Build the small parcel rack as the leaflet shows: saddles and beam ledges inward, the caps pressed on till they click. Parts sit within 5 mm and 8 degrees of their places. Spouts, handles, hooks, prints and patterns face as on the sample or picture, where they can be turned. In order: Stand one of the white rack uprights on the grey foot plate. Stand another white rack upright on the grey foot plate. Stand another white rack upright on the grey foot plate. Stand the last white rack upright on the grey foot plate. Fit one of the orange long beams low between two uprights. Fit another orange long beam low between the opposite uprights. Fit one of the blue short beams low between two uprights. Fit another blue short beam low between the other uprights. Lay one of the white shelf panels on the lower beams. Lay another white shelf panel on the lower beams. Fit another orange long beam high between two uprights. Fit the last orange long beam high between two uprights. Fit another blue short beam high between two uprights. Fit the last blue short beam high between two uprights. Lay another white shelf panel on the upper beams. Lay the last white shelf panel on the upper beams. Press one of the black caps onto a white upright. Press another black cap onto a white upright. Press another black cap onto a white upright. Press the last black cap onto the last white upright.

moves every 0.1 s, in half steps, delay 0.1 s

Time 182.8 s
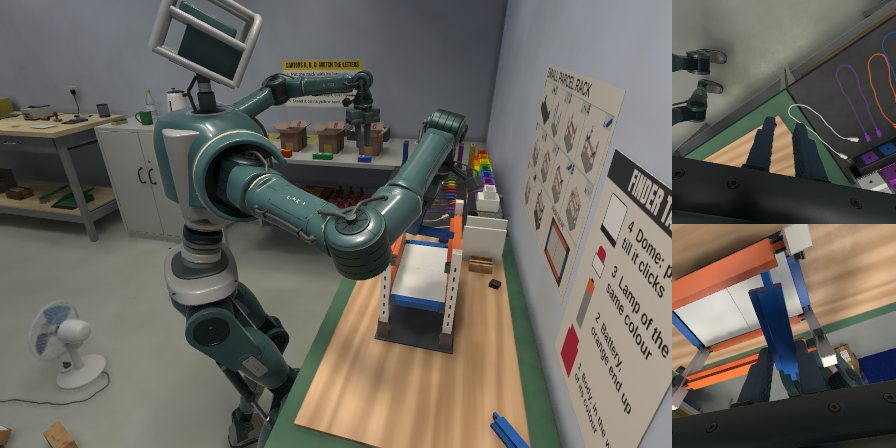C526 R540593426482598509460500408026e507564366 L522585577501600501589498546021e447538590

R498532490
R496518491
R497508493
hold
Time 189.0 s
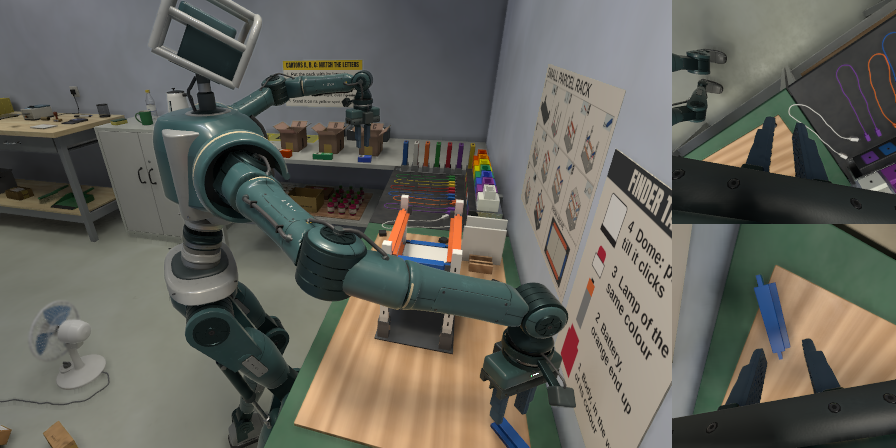C526 R570642352500600499406499466041e497566358 L522585577501600501589498546021e447538590

R511524495
R504512500500500500500
R501504502
hold
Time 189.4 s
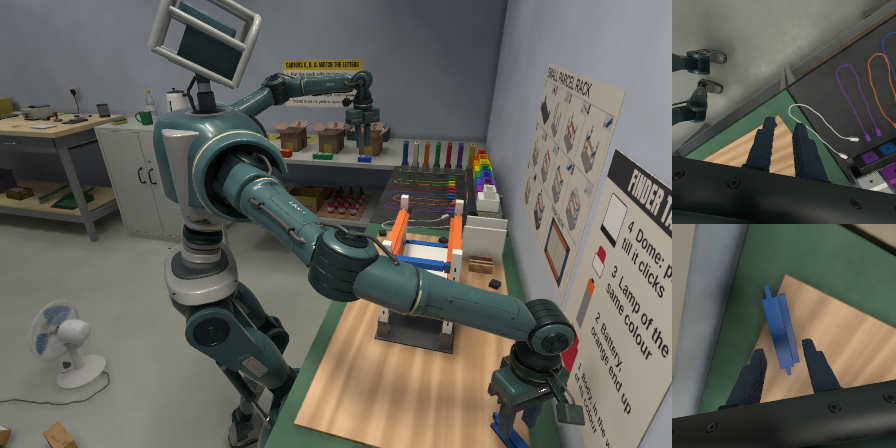C526 R572646351500600499406499466041e501570362 L522585577501600501589498546021e447538590

hold
R500506500
R499514498
R499526498
R500532500502502499500
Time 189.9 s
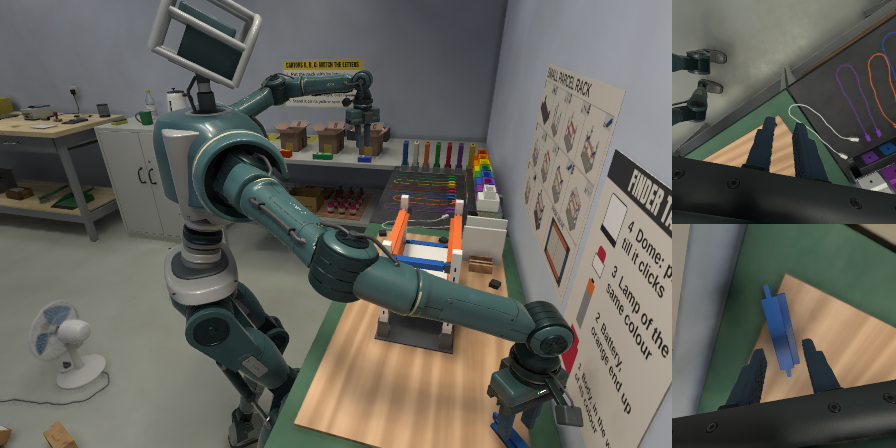C526 R572648350500600498406500466041e502571363 L522585577501600501589498546021e447538590

R500532500
R500526500500500500500
R500516500
R499508498
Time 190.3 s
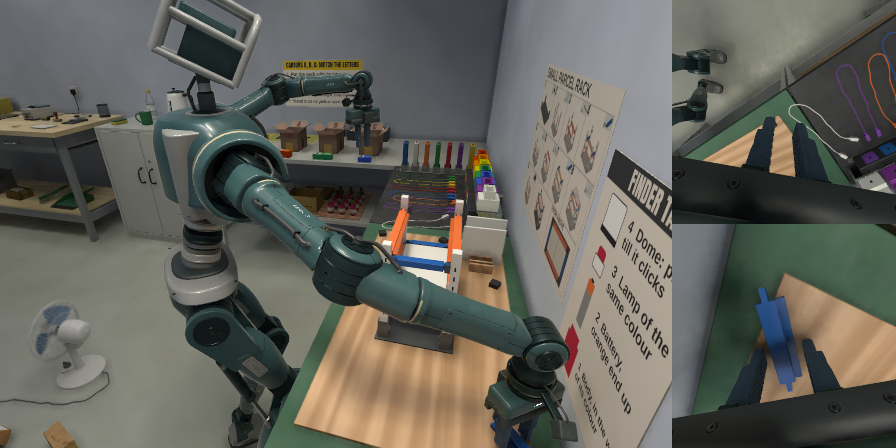C526 R572654350500600499406500466041e503573364 L522585577501600501589498546021e447538590

R500504500
hold
hold
R500500500500500500460
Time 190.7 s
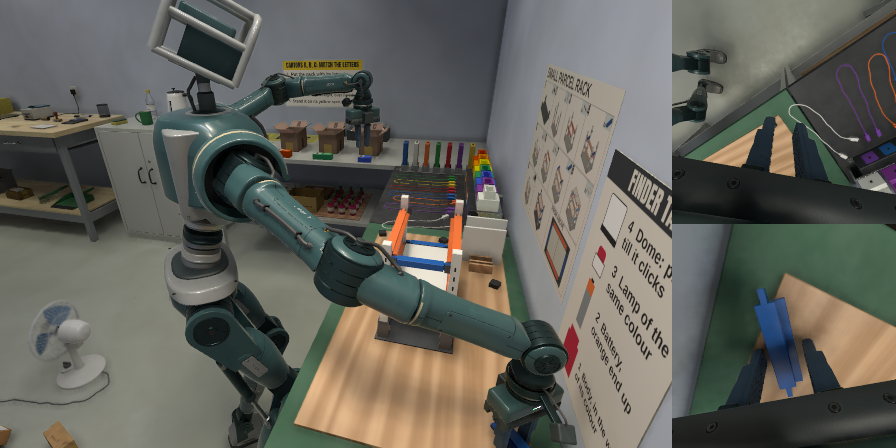C526 R572655350500600499406500466041e503574365 L522585577501600501589498546021e447538590

hold
hold
hold
hold
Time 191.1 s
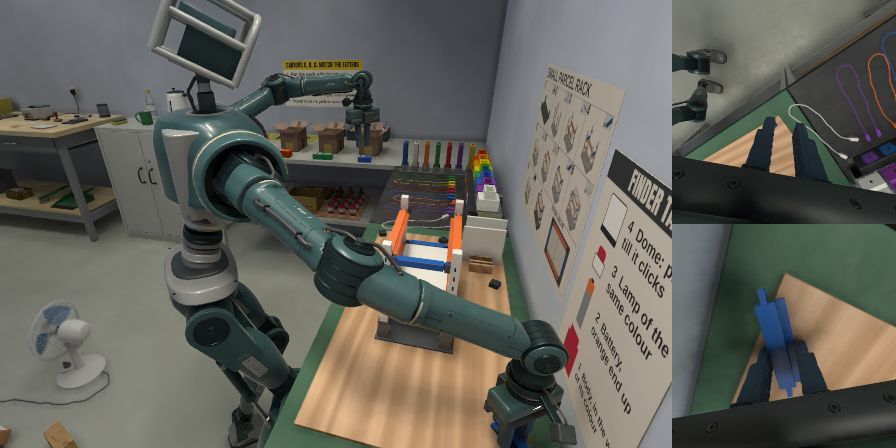C526 R572655350500600499406500466026e503574365 L522585577501600501589498546021e447538590

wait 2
R500498500
R500494500
R500486500
R500478500
R499474498
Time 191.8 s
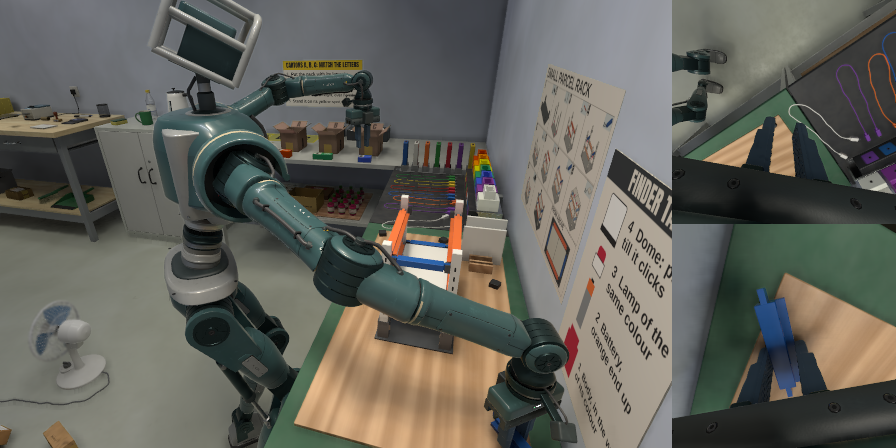C526 R572653350500600499406500466026e503572364 L522585577501600501589498546021e447538590

R499472498
R500478500
R500484500
hold
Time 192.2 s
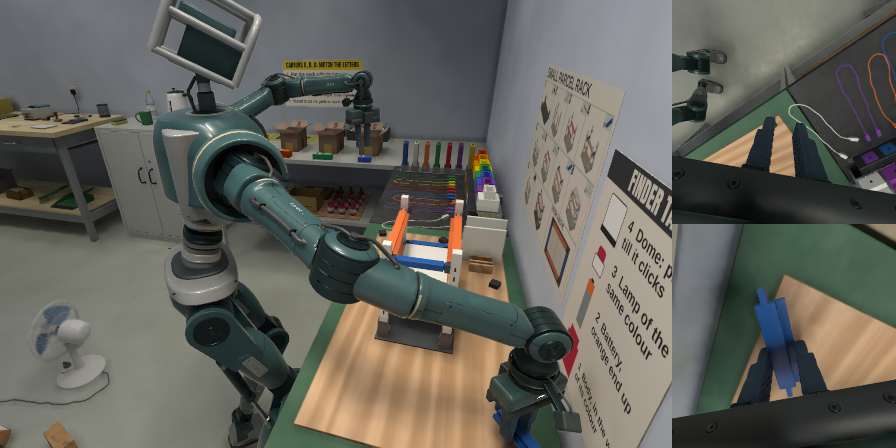C526 R572648350500600499406500466026e501570362 L522585577501600501589498546021e447538590

R500498500
hold
hold
R500490511500498500500 L493504509500506500500
R501476523500496500500 L483508522500512500500
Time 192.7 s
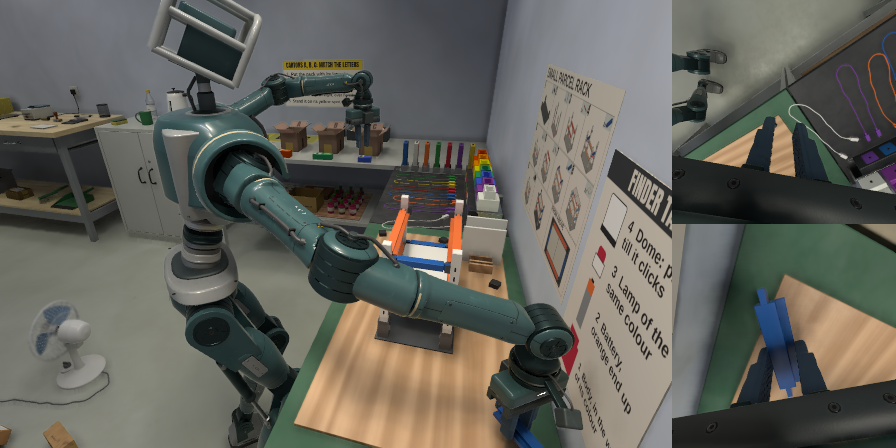C526 R572648350500600499406500466026e501570362 L522585577501600501589498545021e446538591

R505454543500490500500 L470512543500520500500
R506438560500486500500 L460518560500528500500
R505428569500486500500 L453522569500534500500
R507424573500486500500 L451522570500538500500
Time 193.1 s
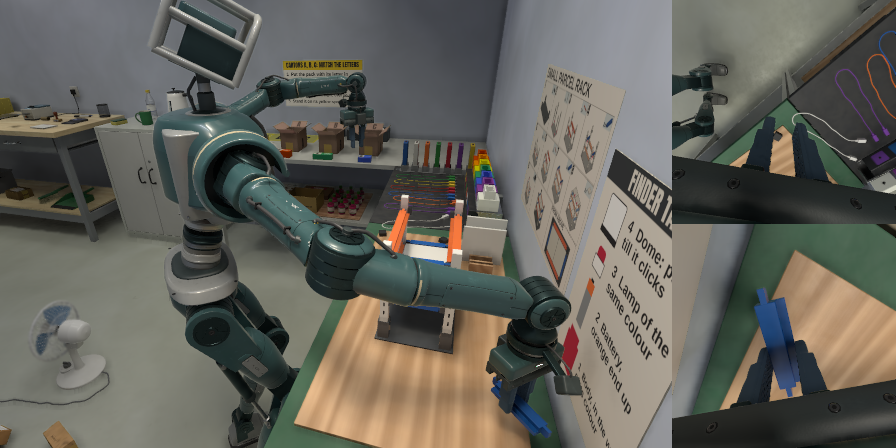C526 R573639359500600499408500460026e500567361 L516588586502600501595498532021e440540595

R505424574500484500500 L452522572501538502500
R505426576500484500500 L452522572501536502500
R507426573500484500500 L452522572501536502500
R505424576500484500500 L450522573500538500500
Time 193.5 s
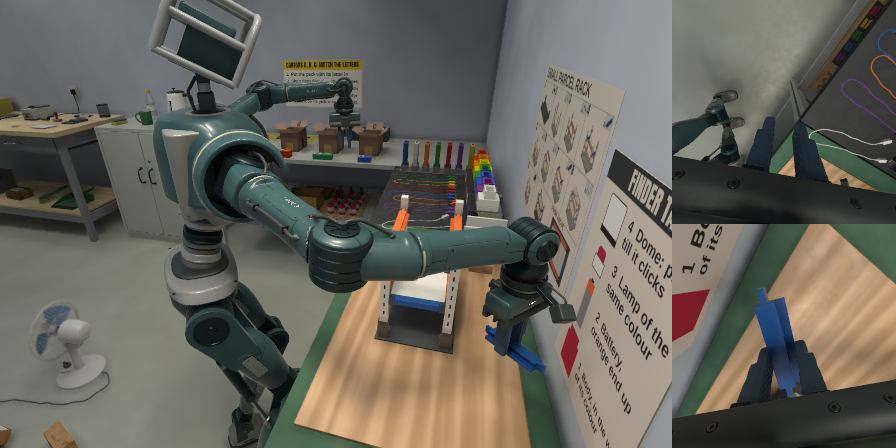C526 R574620378500600499414500448026e502564362 L504593604501600501600499501021e427546601

R505426576500484500500 L451522570500538500500
R504428576500484500500 L453522569500536500500
R499434581500480500500 L455522569501536502500e470508506
R493442583500476500500 L459518563501534502500e476504504
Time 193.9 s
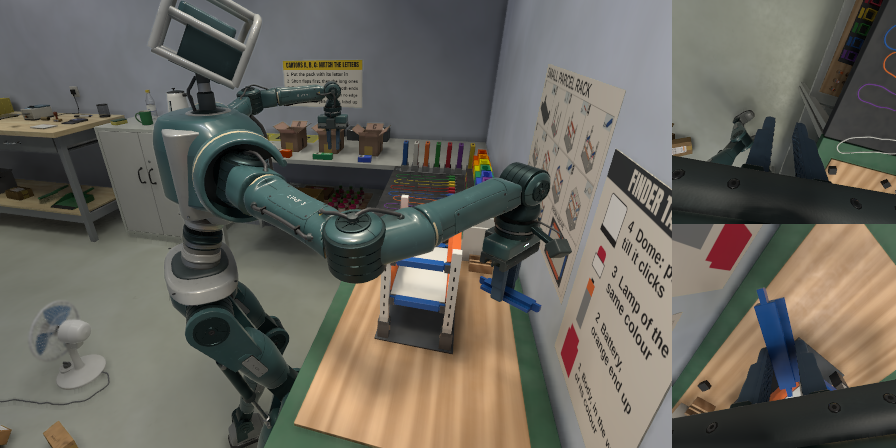C526 R575604395501600499422500438026e509563368 L494598620501600501596499473021e419549603

R487448588503470501500 L469512545500524500500
R482452592503468501500e528486532 L480510530500514500500
R480456593500466500500 L493504514500508500500
R479458595500466500500 L497502503
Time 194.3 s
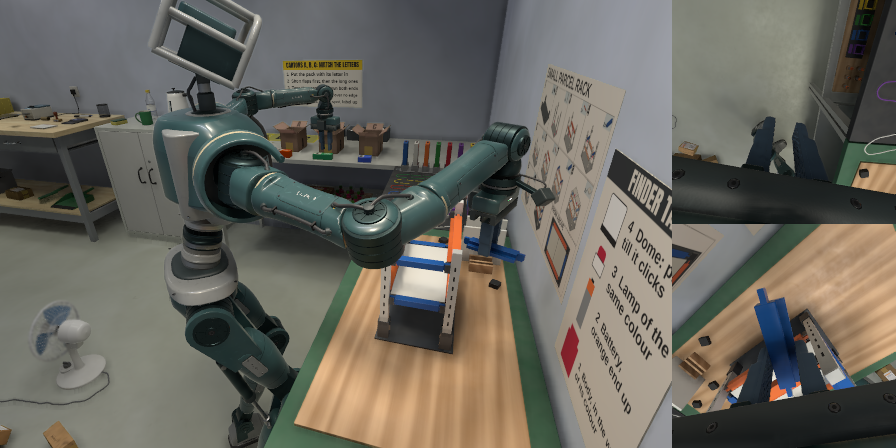C526 R573593415501600500438501422026e515561375 L488601629501600501590500457021e416550604

R475468597500468500500e528474540 Le500500500
R473482596500470500500e525466539 L500500500
R467502594501476502500
R464520595501478502500
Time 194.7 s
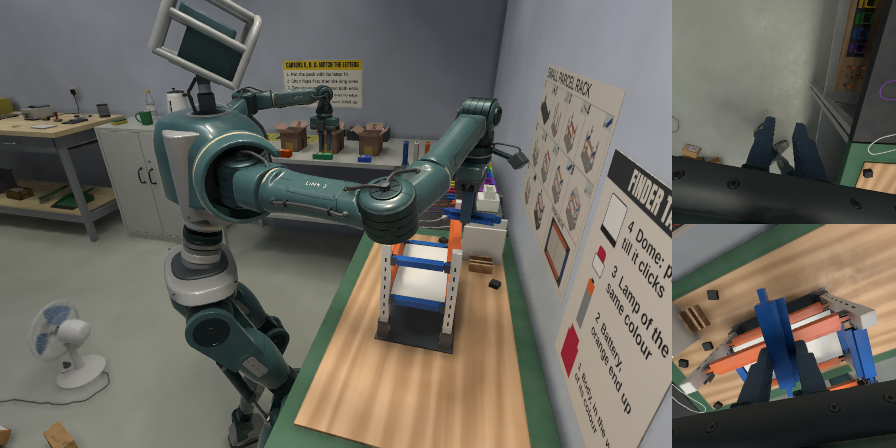C526 R568587434501600500456500410026e520557382 L488601629501600501590500457021e416550604

R464528595502480499500
R463528593502482499500
R466526586501484502500
R473526576501486502500
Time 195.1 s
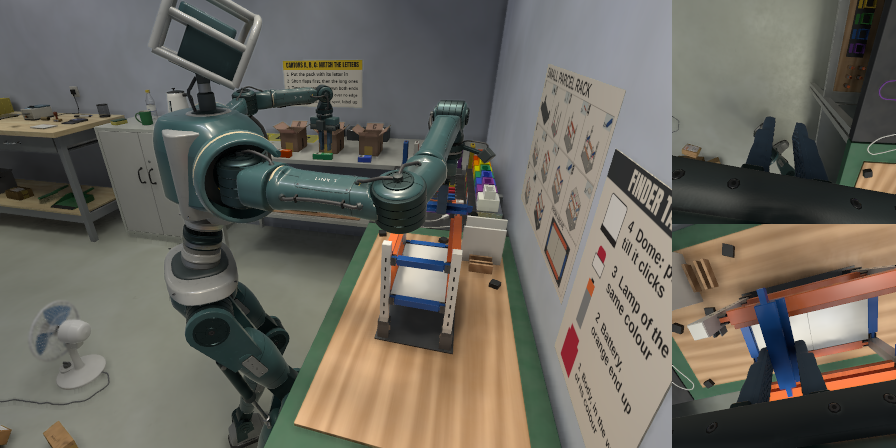C526 R559593457500600500472500404026e527559395 L488601629501600501590500457021e416549604

R484524554500490500500
R492520534
R498512516
R500508506
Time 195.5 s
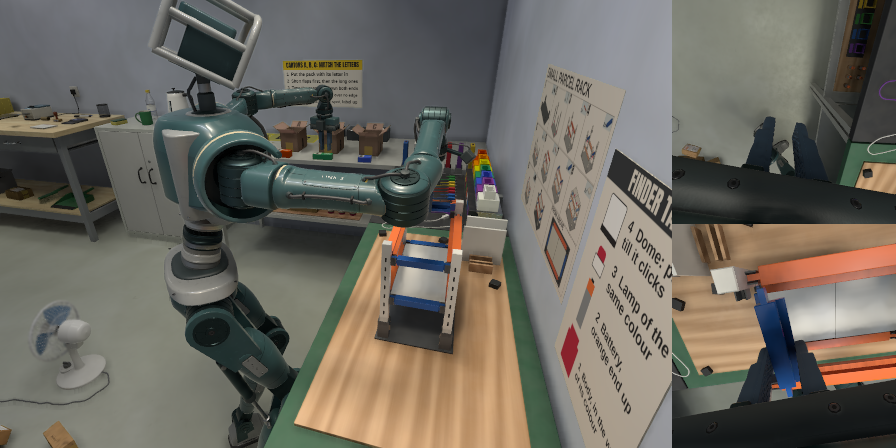C526 R556598468500600500478500403026e529561401 L488601629501600501590500457021e416549604

R502504504
hold
hold
hold
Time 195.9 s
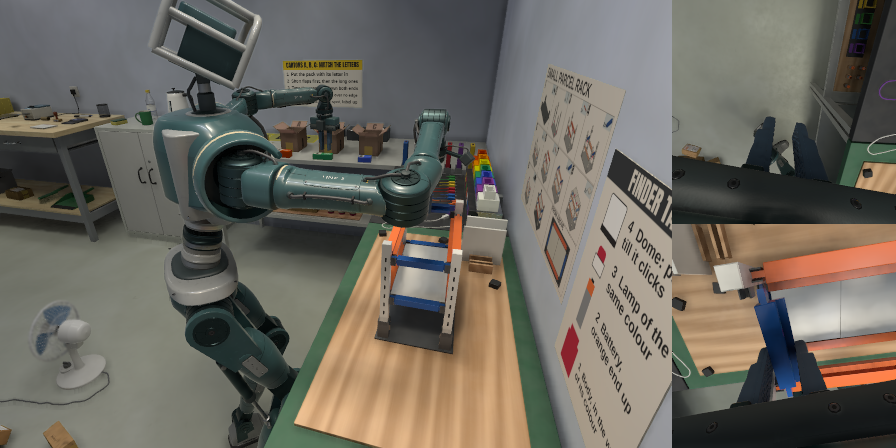C526 R557599468500600500478500403026e529561402 L488601629501600501590500457021e416549604

R501502502
R500504504500498500500
R501506508
R503504512500498500500
R505502513
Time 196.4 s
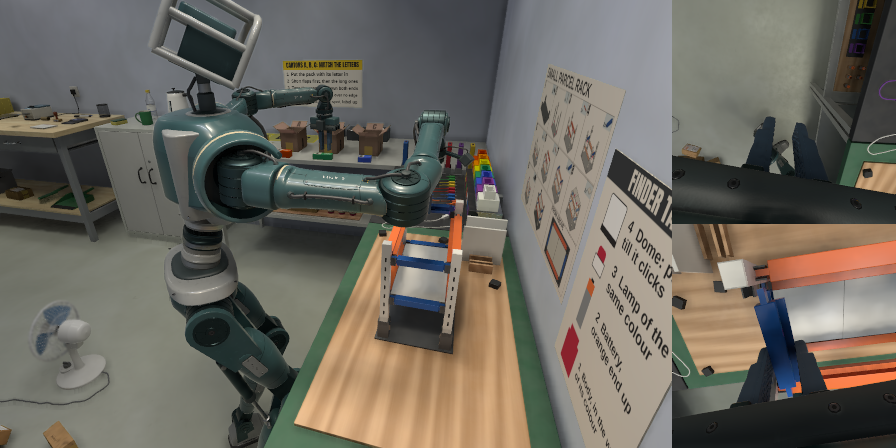C526 R557600470500600500479500402026e529561403 L488601629501600501590500457021e416549604

R506502510
R506500510
R506500510500504500500
R505500511500510500500
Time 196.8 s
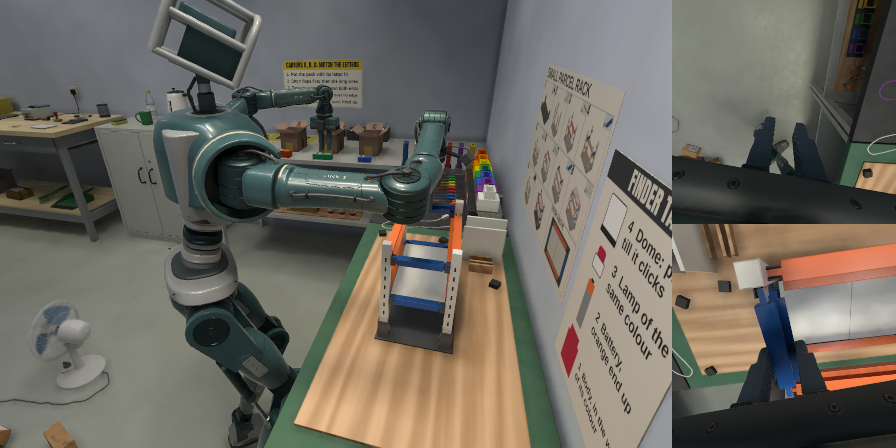C526 R558600472500600500479500402026e530561405 L488601629501600501590500457021e416549604

R503502512500512500500
R501504508500510500500
R500508504500508500500
R499510503
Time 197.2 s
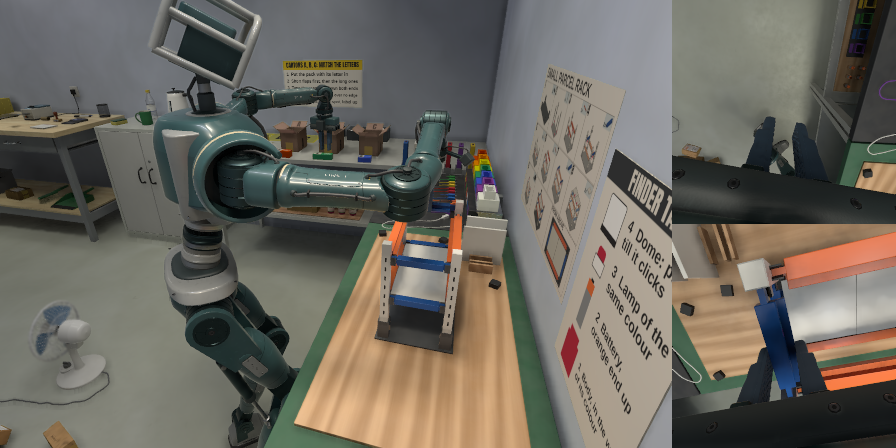C526 R559601474500600500471500404026e530562408 L488601629501600501590500457021e416549604

R499512503
R500514500
R500514500
R500510500
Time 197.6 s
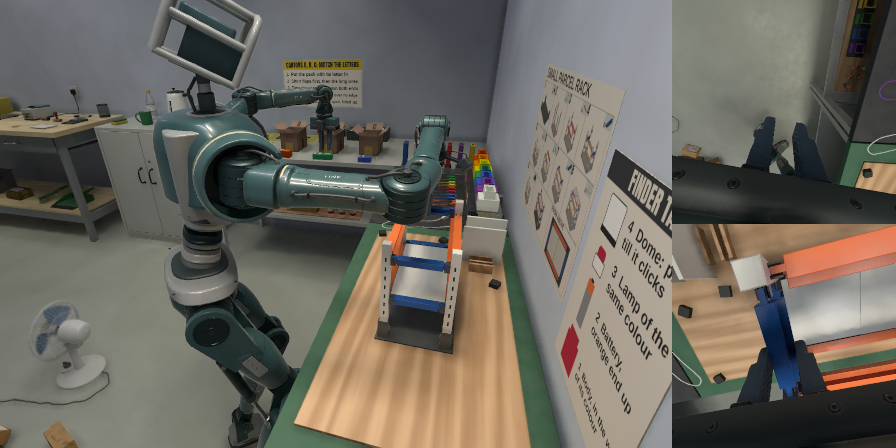C526 R559604475500600500470500405026e530563408 L488601629501600501590500457021e416549604

R500506500
R500504500
hold
hold
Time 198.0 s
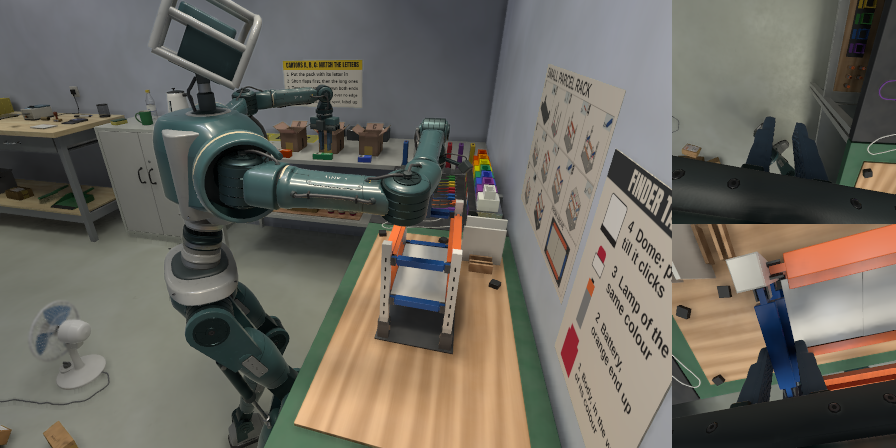C526 R559605475500600500470500405026e530564408 L488601629501600501590500457021e416549604

hold
R500500500500500500515
hold
hold
hold
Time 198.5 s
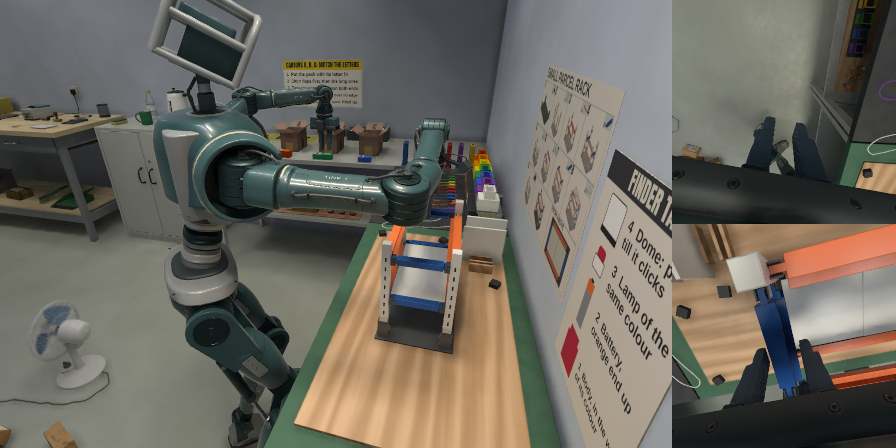C526 R559605475500600500470500405039e530564408 L488601629501600501590500457021e416549604

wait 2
R500492500
R500482500
R502466499500502500500
R502452499500504500500
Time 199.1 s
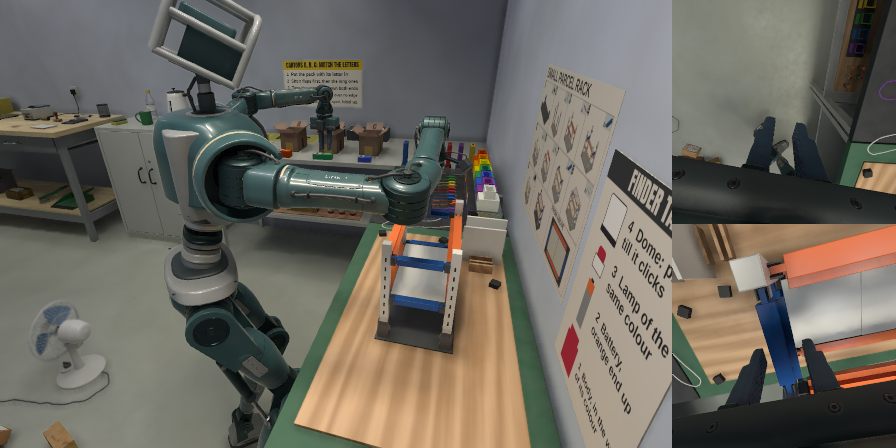C526 R559603475500600500470500405041e530562408 L488601629501600501590500457021e416549604

R503436497500510500500e501452502 Le500500500
R505430496500516500500e498436501
R505442496500518500500e496442500
R503462497500514500500
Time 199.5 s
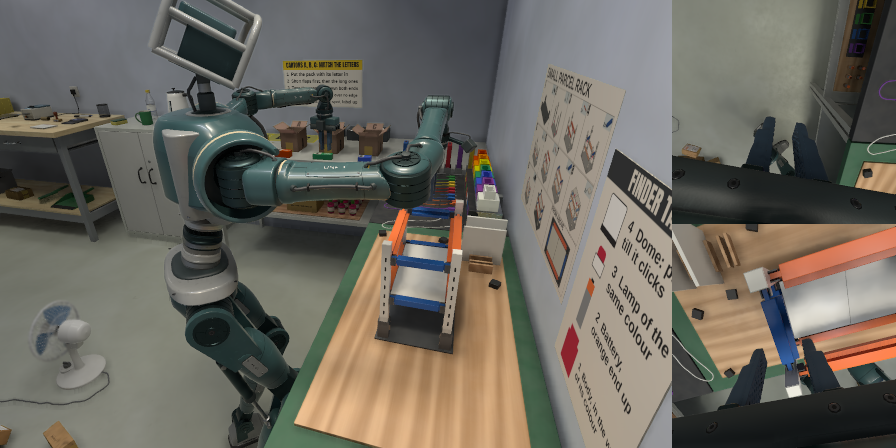C526 R560590474500600500463500407041e530553408 L488601629501600501590500457021e416550604

R501482497
R500496500
R500500500
hold
hold
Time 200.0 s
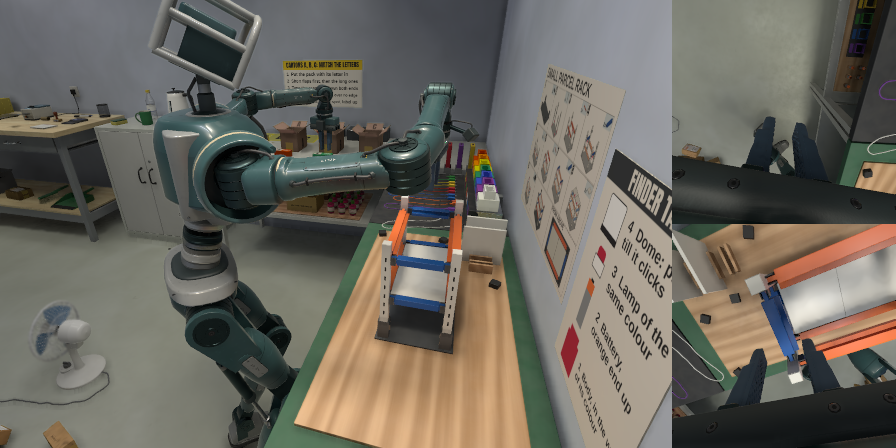C526 R560585474500600500457500410041e530549408 L488601629501600501590500457021e416550604

B500501496
B500503488
B501506479
B501509471
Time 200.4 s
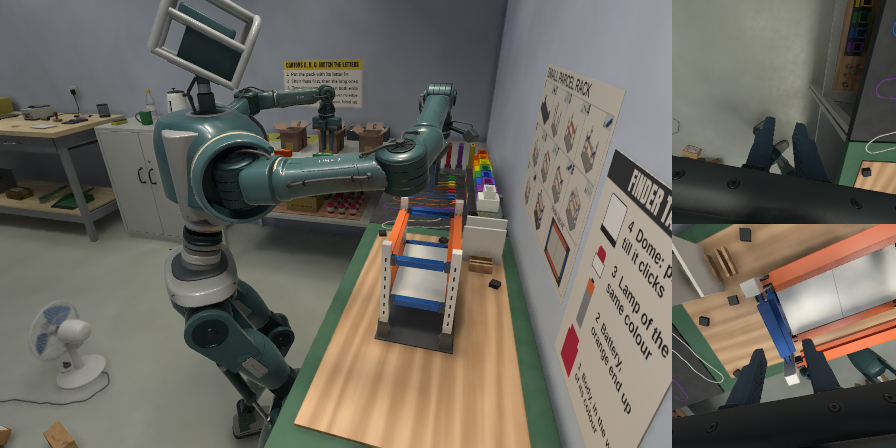C526 R560585471500600500455500411041e528549407 L491601628501600501589500455021e418550604

B501511464
B502513457
B502515450
B502517443
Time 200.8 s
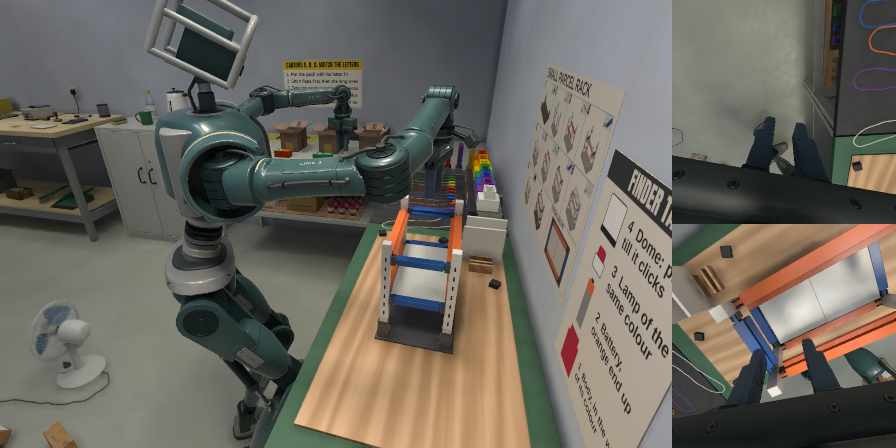C526 R557585459500600501445500417041e520549400 L508601624501600501583500444021e431550608

B503518438
B503520432
B503521429
B504522425
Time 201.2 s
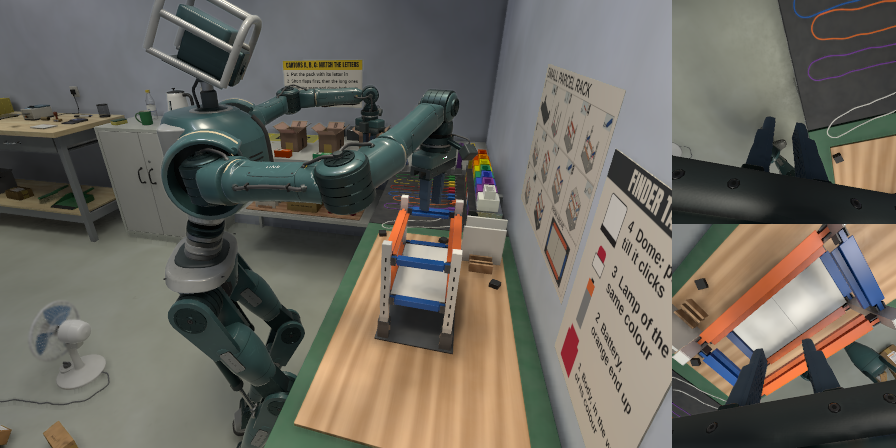C526 R551585441500600501430500429041e503549390 L534601611501600500571500429021e455550611

B504523422
B504523420
B504524418
B504524419
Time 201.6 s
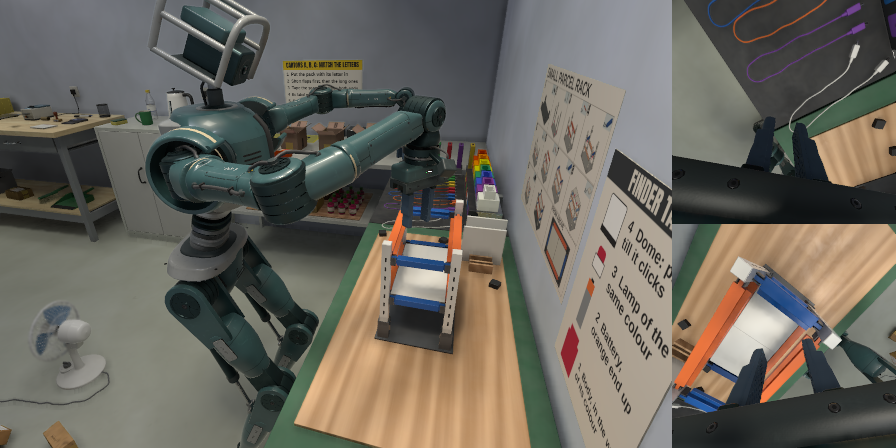C526 R536585417500600501413500451041e473549381 L566601586501600500549500413021e493550607

B504523420
B504523421
B504522424
B504521427
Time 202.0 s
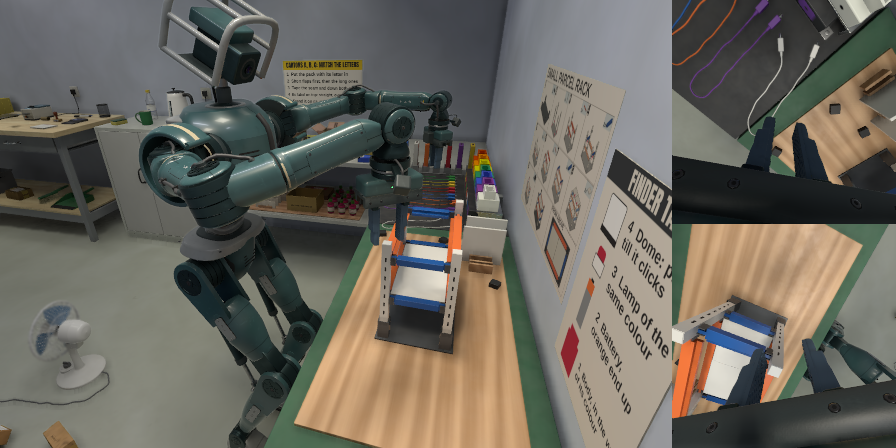C526 R520585403500600501404500471041e454549381 L586601561501600500529500404021e515550598

B503521430
B502519435
B502517441
B503516447
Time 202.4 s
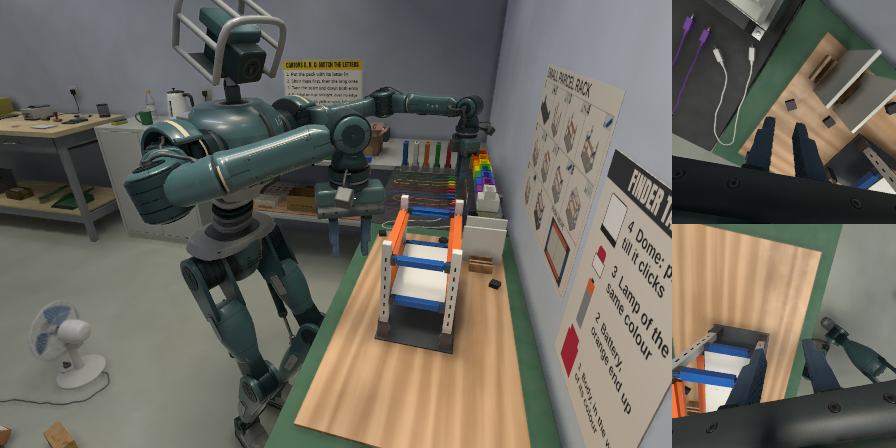C526 R500585391500600500400500493041e428549385 L600601530501600500506500400021e543550580

B502514453
B502511461
B501509468
B501507476
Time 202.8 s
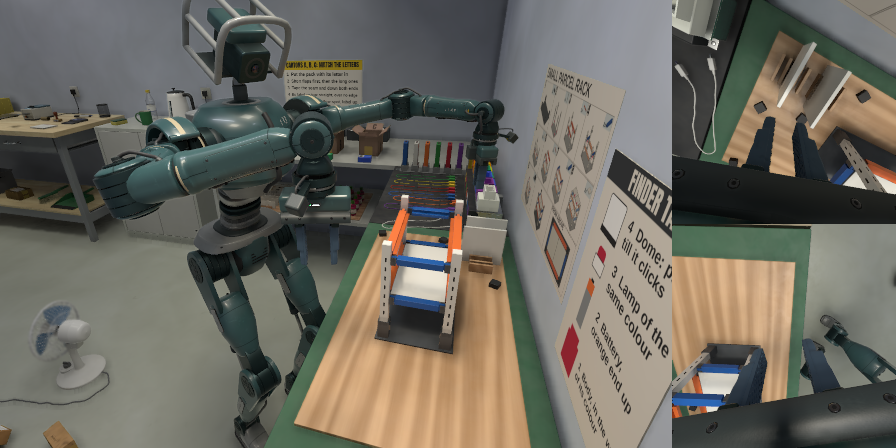C526 R488585386500600500400500506041e416549390 L605601512501600500494500400021e554550568

B500505484
B500502493
hold
hold
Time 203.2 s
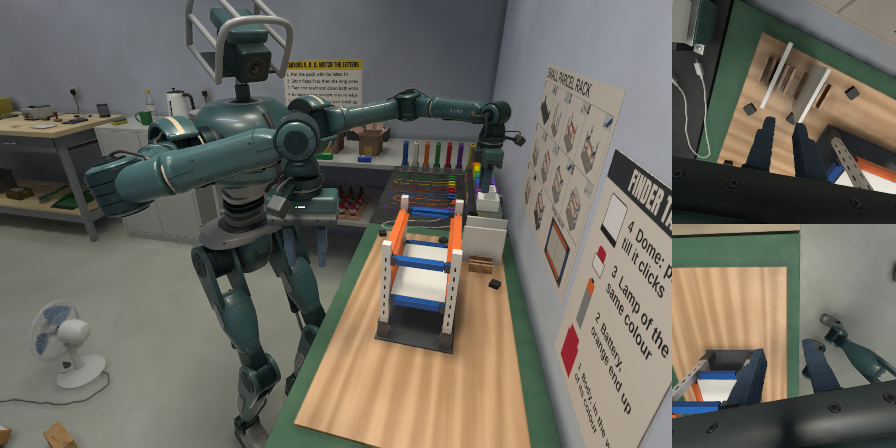C526 R485585386500600500400500509041e413549391 L606601507501600500491500400021e557550566

hold
hold
L503510503500504500500
L508524508500508500500
L515544515500516500500
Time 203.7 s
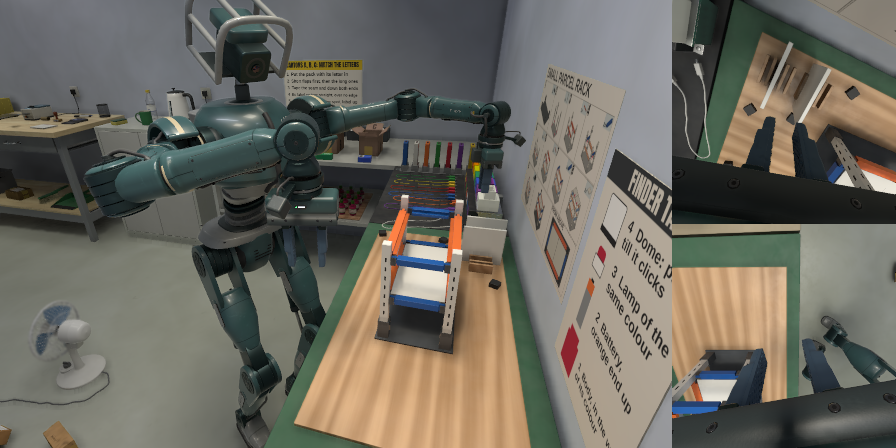C526 R485585386500600500400500509041e413549391 L606602508501600499490500401021e557550566

L522562521500522500500
L520566522500522500500
L516560517500520500500
L511544511500512500500
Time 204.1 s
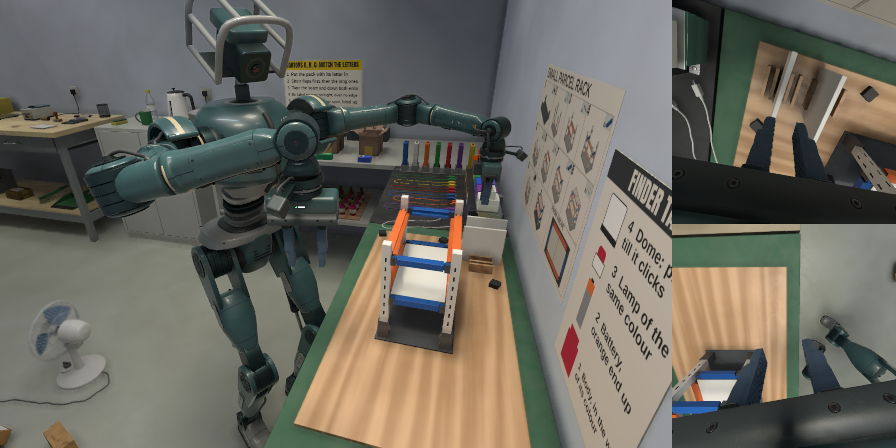C526 R485585386500600500400500509041e413549391 L610614512501600500475500403021e557554566

L506532504500506500500
L503518501
L501510502
hold
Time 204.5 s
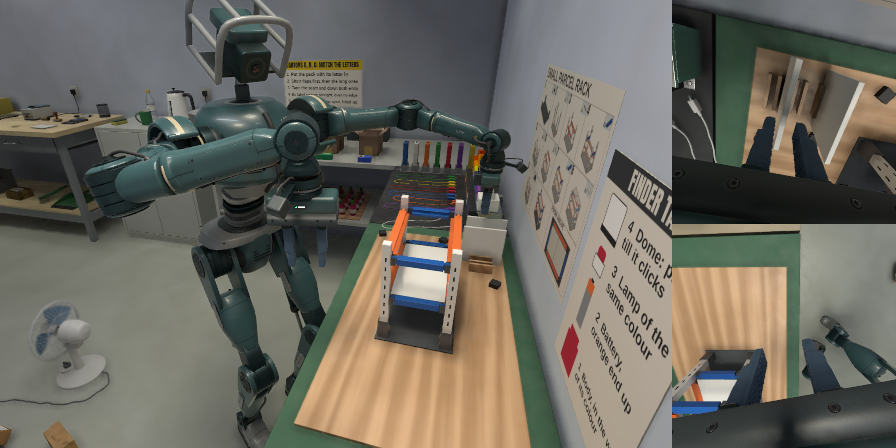C526 R485585386500600500400500509041e413549391 L612622513500600500469500405021e557557566

L500500500
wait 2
L500506500
L500514500
L500528500
